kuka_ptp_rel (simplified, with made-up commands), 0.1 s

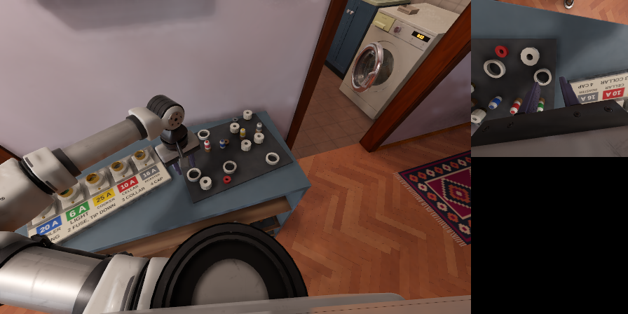R joints -85 99 92 128 84 84 102, 591 136 908, -1 1 -100, -57 82 1, 39. Torso joints 635. Base. Camera 244 -5 1418, 60 -4 -80, -6 -100 0

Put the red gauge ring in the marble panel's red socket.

PTP_REL {A1 3.04, A2 -0.44, A3 -0.12, A4 1.00, A5 0.14, A6 0.40, A7 -3.04}
